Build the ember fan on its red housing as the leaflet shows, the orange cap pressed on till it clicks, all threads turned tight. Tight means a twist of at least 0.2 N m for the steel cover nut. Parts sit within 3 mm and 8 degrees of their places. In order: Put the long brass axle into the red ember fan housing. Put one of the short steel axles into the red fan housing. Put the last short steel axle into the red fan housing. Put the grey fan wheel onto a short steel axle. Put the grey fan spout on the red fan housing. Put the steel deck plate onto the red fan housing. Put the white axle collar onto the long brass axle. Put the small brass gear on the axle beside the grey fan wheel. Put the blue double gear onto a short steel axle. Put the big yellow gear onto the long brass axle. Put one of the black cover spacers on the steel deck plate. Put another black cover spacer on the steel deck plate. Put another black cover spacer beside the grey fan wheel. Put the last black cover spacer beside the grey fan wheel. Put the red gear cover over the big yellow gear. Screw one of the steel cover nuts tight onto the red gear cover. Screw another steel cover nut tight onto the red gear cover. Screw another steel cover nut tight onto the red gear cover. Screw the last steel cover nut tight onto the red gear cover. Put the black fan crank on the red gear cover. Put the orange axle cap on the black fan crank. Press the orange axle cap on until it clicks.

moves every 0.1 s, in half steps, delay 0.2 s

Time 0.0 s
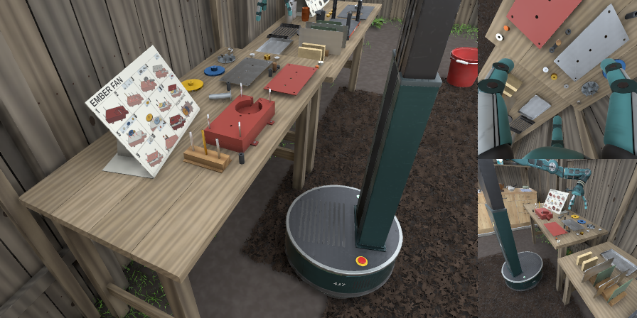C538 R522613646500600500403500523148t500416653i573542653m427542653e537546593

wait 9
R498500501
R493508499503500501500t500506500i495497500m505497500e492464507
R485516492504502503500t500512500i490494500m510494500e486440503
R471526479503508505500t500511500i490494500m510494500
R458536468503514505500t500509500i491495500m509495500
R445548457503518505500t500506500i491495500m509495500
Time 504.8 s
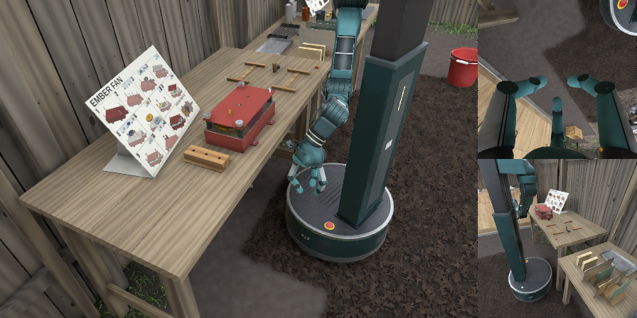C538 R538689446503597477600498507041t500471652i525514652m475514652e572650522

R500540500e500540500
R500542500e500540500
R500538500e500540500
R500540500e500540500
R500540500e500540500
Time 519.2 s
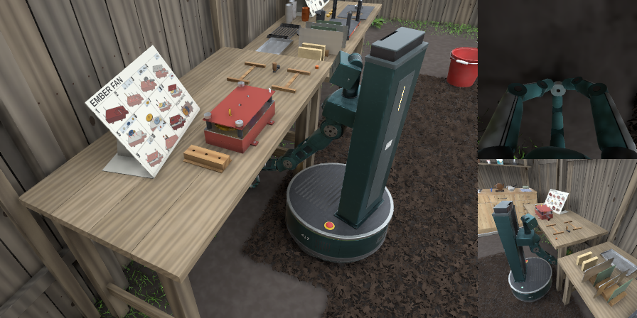C538 R489877647500600500533500406019t500484652i516509651m484509652e546789600

R500470500
R500464500
R498460500
R500466500
R500474500
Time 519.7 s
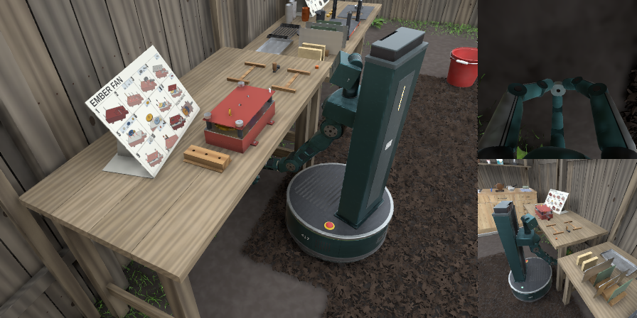C538 R489869646500600500533500406019t500484652i516509651m484509652e550792598

R500486500
R500494500
hold
hold
R501494494500498498500
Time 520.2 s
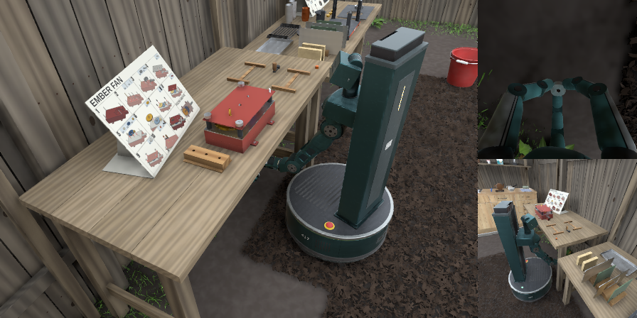C538 R489866646500600500533500406019t500484652i516509651m484509652e551793597

R499484484499496496500
R497470468497492495500
R498458453496490491500
R499448437494486489500
R502442422494480489500
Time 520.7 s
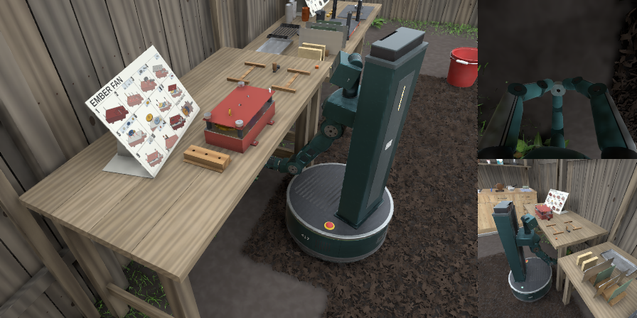C538 R489860640504600498537497407019t500484652i516509651m484509652e552794594

R503444411492478490500t500511495i485493493
R504446405494476491500i485493493
R506452403494476493500i485493493
R510456402494476493500i485493492
R509460400495476495500i485493492
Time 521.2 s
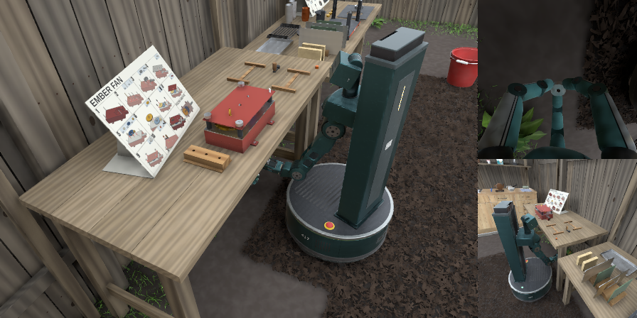C538 R490846617512599495554489417019t500484652i516509652m484509652e555797586

R511464397497474497500i485493492
R510468396498476498500i485493492
R510472396498476498500i485493492
R512476393498476498500i485493492
R514478393498476500500i485493492
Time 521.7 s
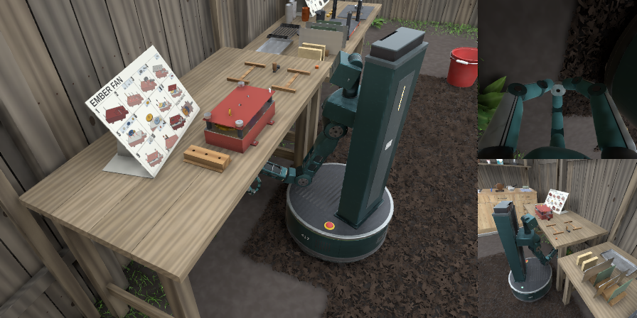C538 R493836590516599497571486431019t500484652i516509652m484509652e559799577

R516480394496476501500i485493492
R518482396496476501500i485493492m517491490
R520484395497476503500i485493492
R522484395497476503500i485494493
R526484394497476503500i485494493m516491491
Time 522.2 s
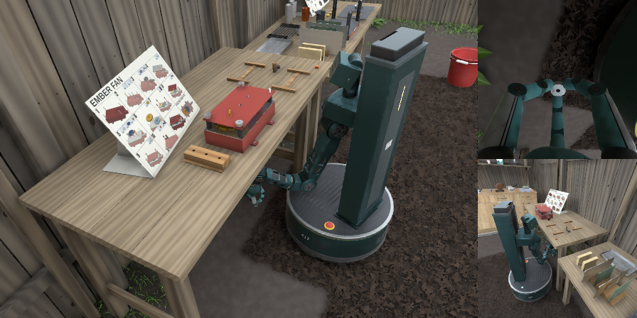C538 R498831561515599499585487449019t500483652i516509652m484509652e562800568

R529486396495474503500i485494493
R531488397495474503500i485494492
R535488398495476503500i485494492m517491491
R538488400495476505500i485494493
R540490399493474506500i485494493m516491491
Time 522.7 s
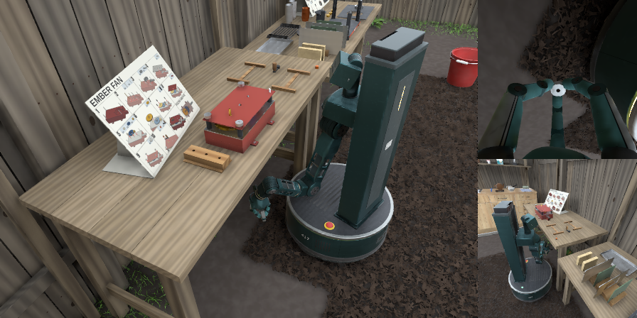C538 R506827534512599499595489471019t500483652i516509652m484509652e565800560

R540490399493474506500i485494493
R542490401491474506500i485494492m517491490
R544490402491474506500i485494492
R546490402491472506500i485494492
R546490402489472506500i485494493m516491491
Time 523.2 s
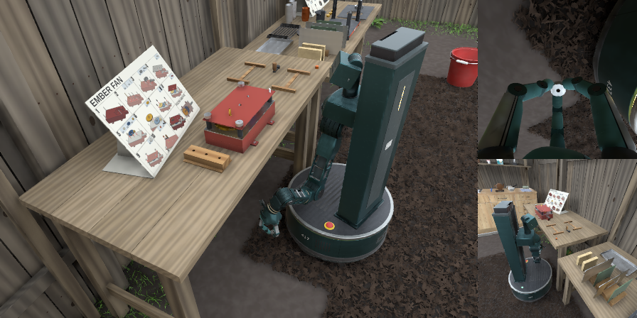C538 R517825507506600496600494495019t500483652i516509652m484509652e568799552

R547490404489472504500i485494493
R547490404489474504500i485494493
R547488404489474506500i485494493m517491491
R549488404489474506500i485494492
R547488404489474504500i485494492
